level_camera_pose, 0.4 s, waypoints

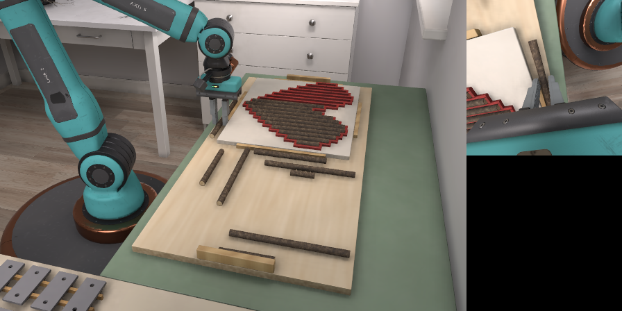R -49 571 1113, 0 100 0, -96 0 29, 18. Camera 603, -1 52 85, 100 2 0
R488643528500600500404500529018

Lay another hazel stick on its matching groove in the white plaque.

R488643528500600500404500528000
